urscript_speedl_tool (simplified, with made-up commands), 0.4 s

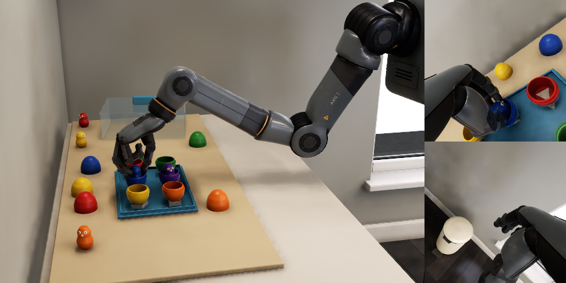R 608 396 1736, 0 100 0, -36 0 93, 96, tips 17 -13 122, 29 106 123, 6 107 125, -18 107 121. L -178 490 1168, -1 100 -2, 96 2 28, 20, tips 17 -28 123, 25 -65 125, 6 -63 124, -14 -43 57. Base. Camera 1386, 0 34 94, 100 1 0

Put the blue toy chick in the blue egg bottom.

right: speedl(in_tool([0.000, 0.000, 0.000, 0.00, 0.00, 0.00]), a=5)
right: rq_move(0)
right: set_thumb([0.000, 0.000, 0.000])
right: set_index([0.000, 0.000, 0.000])
right: set_middle([0.000, 0.000, 0.000])
right: set_ring([0.000, 0.000, 0.000])
left: speedl(in_tool([0.000, 0.000, 0.000, 0.00, 0.00, 0.00]), a=5)
left: rq_move(192)
left: set_thumb([-0.002, 0.022, 0.004])
left: set_index([0.000, -0.019, 0.003])
left: set_middle([0.000, -0.014, 0.003])
left: set_ring([0.000, 0.000, 0.000])
set_base([0.000, 0.000, 0.000])
